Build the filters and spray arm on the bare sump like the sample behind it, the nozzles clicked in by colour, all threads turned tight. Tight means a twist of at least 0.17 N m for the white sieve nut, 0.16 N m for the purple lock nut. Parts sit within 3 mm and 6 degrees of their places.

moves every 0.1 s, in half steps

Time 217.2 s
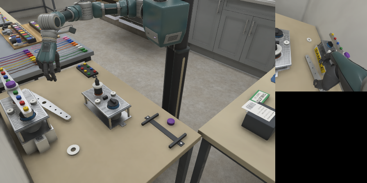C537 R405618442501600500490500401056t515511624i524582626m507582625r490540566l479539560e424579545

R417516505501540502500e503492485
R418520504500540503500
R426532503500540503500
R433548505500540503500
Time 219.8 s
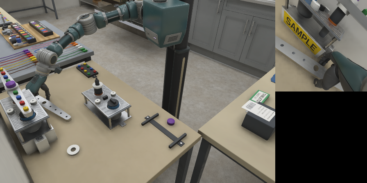C537 R379658442500600500441500419051t515514625i524579625m507580625r490540566l479539560e428595536

Rt500507500i500493501m500492501
Rt501509498i499496499m500498499r500501499l500500499
Rt501519495i499493498m499495497r500500497l501500497
Rt502527492i499489497m499491496
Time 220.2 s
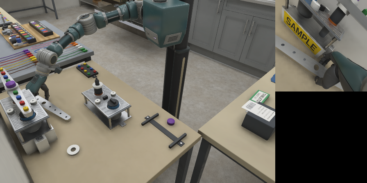C537 R379658442500600500441500419037t515522624i524574625m506574624r490540564l479539558e428595536

Rt502524494m499489497r500500497
Rt502525493i499485497m500486496r500500497l501500497
hold
Rr500500497
Ri498485497r500500497l500500498
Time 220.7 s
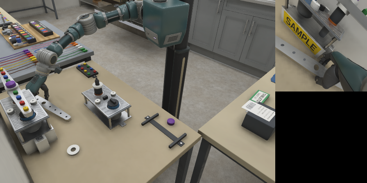C537 R379658442500600500441500419036t515522624i524574625m507573624r491540561l480539555e428595536

R504494502
R504488502
R504476505t503526492r499501498l500501498
R506466511
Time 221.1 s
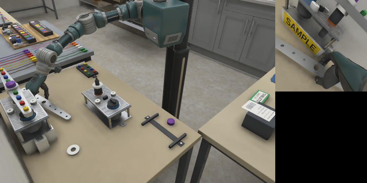C537 R379656442500600501441501419036t515522624i524573625m507573624r491540558l479539553e428594537

R507462522
R508464527
R508474519t502526492r500502499l500501499
hold
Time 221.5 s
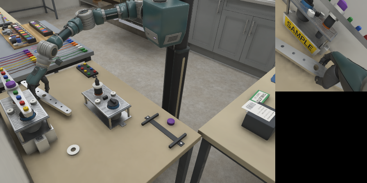C537 R380650447500600500441500419036t515522624i524573625m507573624r490541557l479540552e425590543

hold
hold
hold
R508484507500498500500e497488505
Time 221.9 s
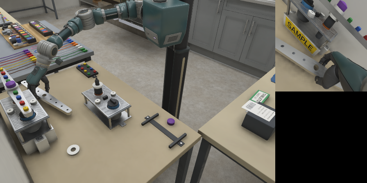C537 R381650447500600500441500419036t515522624i524573625m507573624r490542556l478541551e425590543

R517474515
R538476541500494500500
R561490564500488500500
R572498581500486500500
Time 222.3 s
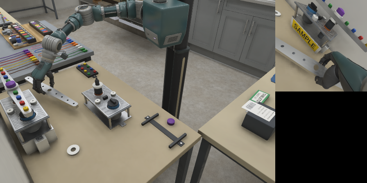C537 R387646454500600500445500417036t515522624i524573625m507573624r490542556l478541551e423587554

R578498581502486499500e498494597
R580500582502486499500e503490597
R580502582502484499500e508492591
R582508583500484497500t494526492i500483496m500490497r500501499l500501500e514500591
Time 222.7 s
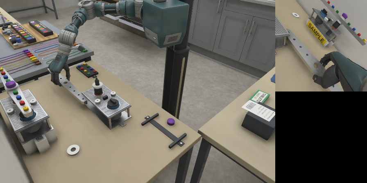C537 R402646472499600501453500412035t525522624i522576625m506570624r490542556l478541551e423585575

R579510580500482497500t489526492m500493498
R575524575502482499500t484525492i502482496
R567532564502482499500t479525492
R549540543502482499500t475524492
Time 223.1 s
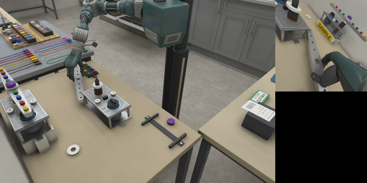C537 R416650487499600500459500409036t534525623i518582625m505569624r490543556l478542551e428587591

R530540522
R519538505503486498500
R517534502i507474497
R516530500t485523494i505475497m501491497
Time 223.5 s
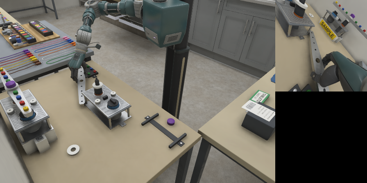C537 R417654490499600500460499408036t534526622i517584625m505570624r490543556l478542551e429589594

hold
R516528500503486498500
hold
hold
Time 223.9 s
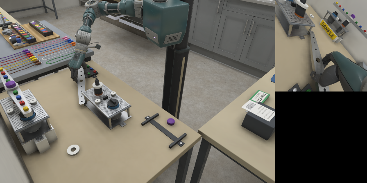C537 R417655490499600499461499408035t536526622i516584625m505569623r490543556l478542551e429590594

Rt494516496i504479498m501494498
Rt495505499i502494500m500498499
Rt499499500i500501500m500501500
Rt498498501i500501500m500502501
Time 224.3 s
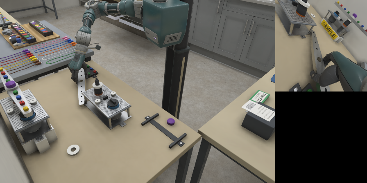C537 R418657490500600500463500407036t537527621i515586625m504569623r490543556l478542551e429590594

Rt498497501i501501501m501503501
Rt498498500
Ri501499501
Rt497499500
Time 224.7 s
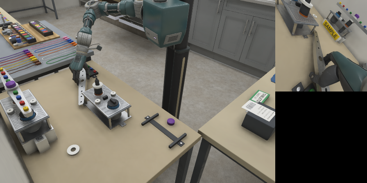C537 R419658490500600500465500406043t538523622i515590625m504572624r490543556l478542551e429591594

R504500499i502496500m500501500
R504484499t497500501
R502464503t477500502i509501500m502501501r500497510l501497509e499474506
R502454529t478505502i508500501m502498501r500497508l501497507
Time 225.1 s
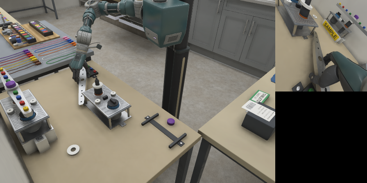C537 R419655491500600501465501406047t535520623i516591625m504572624r490542557l478541552e429588594

R506458559t483510500i507497501m502496500r500499503l501499503
R512474585t493511499i505492502r500500497l501501498
R514488588t495510499
R506504569t495506499i501495500m500496499r500500497l500500498
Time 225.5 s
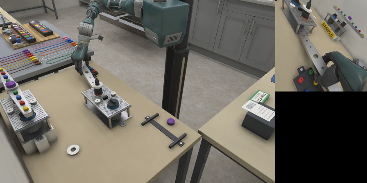C537 R420649506499600500465500406039t522527623i522590626m506570624r490540560l479540555e436585609

R504510543t493502500i501497500m500498500l500500498
R502508519t494500500m500499500r500501498
R502502506i501499500m500499500r499502499l500501499
R503500500500498500500m500499500r500501501l500501500
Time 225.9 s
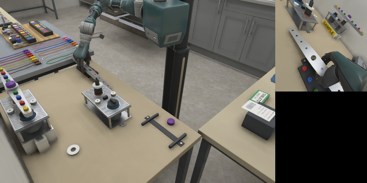C537 R420650512500600501466501406037t516526624i523588626m506569625r490541558l479540553e440585614

Rm500499500r500500502l500500502
Rt500499500r500499503
Ri500501500m500500501
Rt499496501i499504500m500497499l501500501
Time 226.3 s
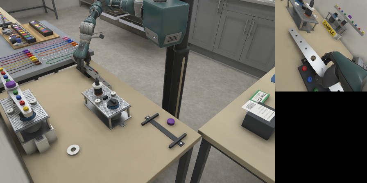C537 R421650512500600501467500406038t516525624i524587626m506569625r490541561l478540555e440585615

R502498499t500489502i497508500m499485487r500500502
Rt500477502i495514499m499474466l500500502
Rt500470499i494514498m500480457r500500503l500499502
Rt500475497i495509498m501492468l500499503
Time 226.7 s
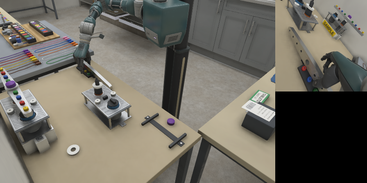C537 R420650512500600501467500406054t516504626i519601625m505545594r490541563l478540557e440585615

Rt499484497i496504499m501499481r500500502
Rr500500502l500500502
hold
hold
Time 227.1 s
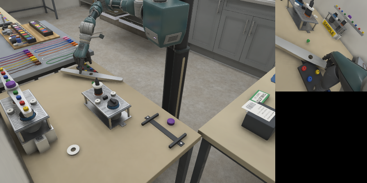C537 R420650512500600501467500406072t515488623i515605624m506544575r490541565l478539559e440585615

hold
hold
hold
hold
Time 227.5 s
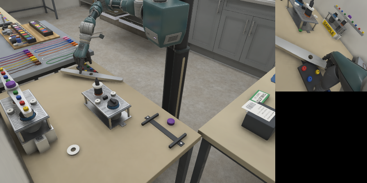C537 R420650512500600501467500406072t515488623i515605624m506544575r490541566l478539559e440585615

hold
hold
hold
hold
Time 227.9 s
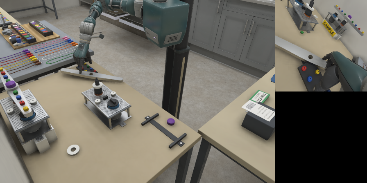C537 R420650512500600501467500406072t515488623i515605624m506544575r490541566l478539559e440585615

hold
hold
hold
hold
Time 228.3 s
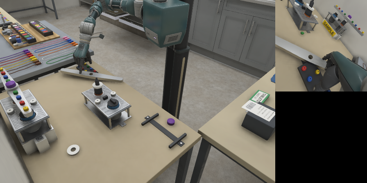C537 R420650512500600501467500406072t515488623i515605624m506544575r490541566l478539559e440585615

R503480500t500505501i500499500
R499462498t500511502i500494502
R473454496500496500500t500516501i500489501
R445460492500492500500t500513500i500485501
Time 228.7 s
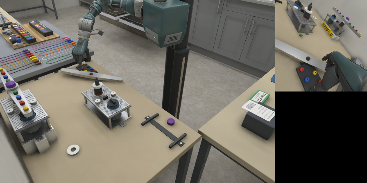C537 R418644512500600501467500405058t515498625i515599626m506544575r490541566l478539559e440583615

R420478490500490500500t500510500e481486477
R407494489500490500500t500510500i500490500
R404504489500490500500i500488500
R412508489500490500500
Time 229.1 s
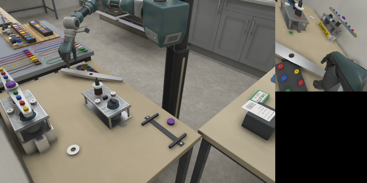C537 R400642510501600501474501403038t515511625i515584626m506544575r490541566l478539559e435582608

R434512491500492503500t500504500i500496500
R458516495500494503500i500498500
R483512498
Ri500497500
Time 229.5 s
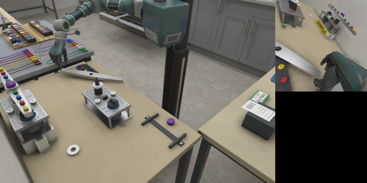C537 R389645509500600500479500402031t515515625i515578626m506544575r490541566l478539559e432584603

R503500500t501510499i501488499m500500498r500500499l501500499
Rt500503500i500496500m500500499r500499500l501500500
R502502499t500500499i500502500
R503512498t500496500m500500501
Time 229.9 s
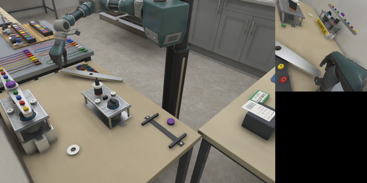C537 R389645509500600500479500402024t515519624i515573625m506543573r490540565l479539559e432584603

R502524496r500500501
R503532498
R503532498i500501500
R502526499
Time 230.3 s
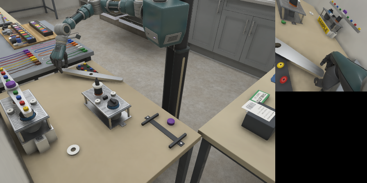C537 R389651508500600500479500402029t515516624i515577625m506543574r490540566l479539559e432587602

R502516499
R502508499
hold
hold
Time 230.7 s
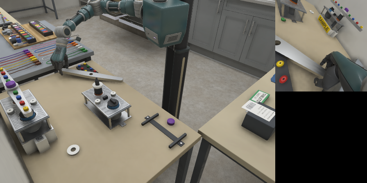C537 R389654508500600500479500402029t515516624i515577625m506543574r490540566l479539559e432588601

R504498499
Rt500503500i500497500
Rt500505500i500495500
Ri500495500
Rt500504500i500495500
Rt500504500i500495500
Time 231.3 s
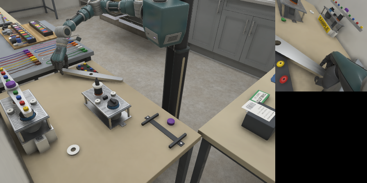C537 R389654508500600500479500402022t515521624i515572626m506543574r490540566l479539559e432588602

Ri500495500
Rt500504500i500495500
Rt500504500i500495500
Ri500495500
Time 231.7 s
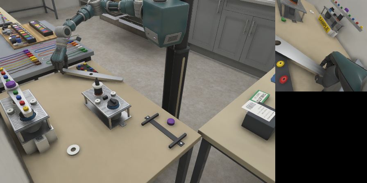C537 R389654508500600500479500402015t516525624i515566626m506543574r490540566l479539559e432588602

Rt500499500
Rt500504499i501494498m500500499r500500499
Rt500511498i501490497m500500497r500500497l500500498
Rt501516496i502487496
Rm500500497r500500497l501500497
Rt501515496i502486496m500500497r500500497
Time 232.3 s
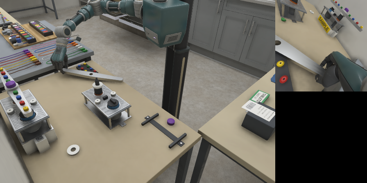C537 R389654508500600500479500402013t515526624i516564625m506544572r490540564l479539558e432588602

Rm500500497r500500497l501500498
Rm500500497r500500497l500500498
hold
Rm500500497r500500497l500500498
hold
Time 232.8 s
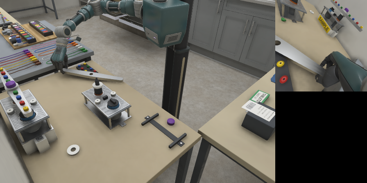C537 R389654508500600500479500402013t515526624i516564625m506544567r491540560l479539554e432588602

R503496498m500500497r500501498l500501498
hold
Rm500501498r499501499l500501498
hold
Rm500501498r499501499l500501499
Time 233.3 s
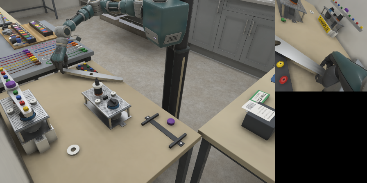C537 R389653508500600500479500402013t515526624i516564625m506545564r490541557l479541552e432588601

R503494500
R504484499e499490498
R504474499r500501499e501482504
R504468499e501484504
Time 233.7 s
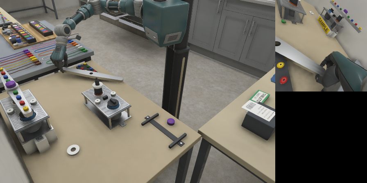C537 R389651508500600500479500402013t515526624i516564625m507545562r490542557l478541551e432586602

R504460499
R502448496
R503444495502498499500
R504442489500496500500
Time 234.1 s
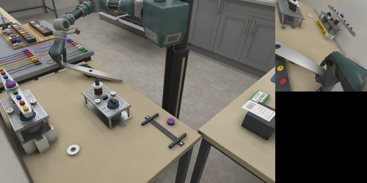C537 R390641508500600501479501402013t515526624i515564625m507545562r490542556l478542551e432583602

R504444486500496500500
R506446485500496500500
R506446482500496500500
R508446481500494500500
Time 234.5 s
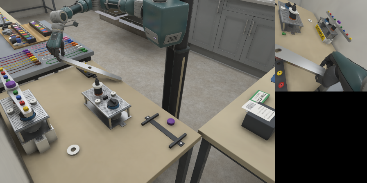C537 R390630505500600500482500402013t515526624i515564625m507545562r490542556l478542551e431580601

R507448479500494500500e493480485
R505452481500494500500e492476481
R506464485500494500500e496484488
Re498498494
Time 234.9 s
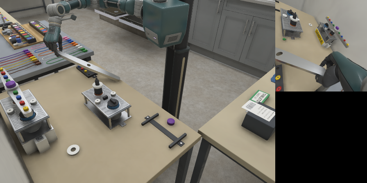C537 R391621501500600500486500401013t515526624i515564625m507545562r490542556l478542551e430575598

hold
R503500500
hold
R503488495
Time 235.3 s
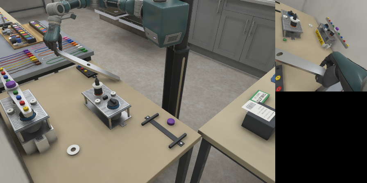C537 R391621501500600500487500401013t515526624i515564625m507545562r490542556l478542551e430575598

R506472485500496500500
R507454477500492500500
R509446473501490502500
R508444471501490502500
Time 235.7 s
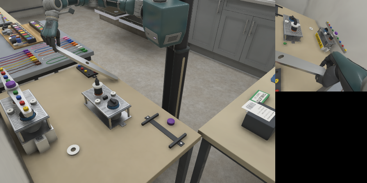C537 R392612497499600501492501400013t515526624i515564625m507545562r490542556l478542551e429573594

R511442468500488500500
R511442468500488500500
R511444468500488500500
R509444467500488500500e493476462
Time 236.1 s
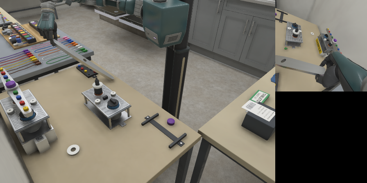C537 R394600490499600500501500400013t515526624i515564625m507545562r490542556l478542551e427569587

R509444467500486500500e492472455
R511444466500484500500e495474455
R511446466500484500500
R509444467500484500500
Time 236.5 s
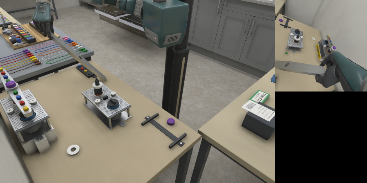C537 R395589483499600500512500401013t515526624i515564625m507545562r490542556l478542551e426563578

R509446470500484500500
R510448471500482500500
R508452475500484500500
R508458478500486500500
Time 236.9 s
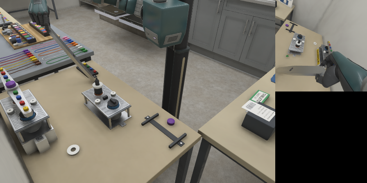C537 R397579478500600500524500403013t515526624i515564625m507545562r490542556l478542551e425559568

R506464485500488500500
R507468489500492500500
R505470493500494500500
R505476496e505480483
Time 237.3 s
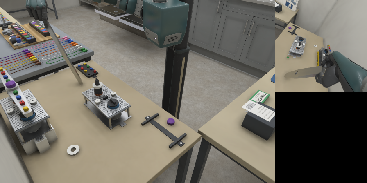C537 R397572476500600500529500404013t515526624i515564625m507545562r490542556l478542551e426556562

R503480498e504484489
R503484500
R503488500
R503488498
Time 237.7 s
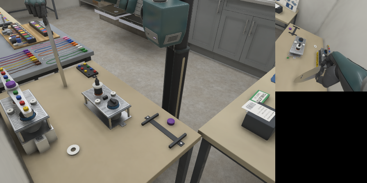C537 R397570476500600500529500404013t515526624i515564625m507545562r490542556l478542551e427554561

R503484498
R504486499
Rt503514497r500501499
hold
